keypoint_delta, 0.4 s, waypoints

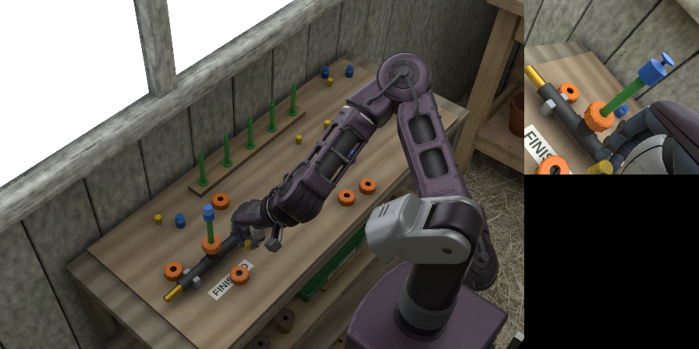R -22 963 699, 0 100 0, -86 0 52, 9, tips 13 29 104, 20 50 105, 5 50 105, -8 35 47, -18 35 43. Base. Camera 1960, 0 74 67, 100 -1 0

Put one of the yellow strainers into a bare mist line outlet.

R512481588493500506507500497t501509498i499496499m500496499r500500503l500499502 B500500500
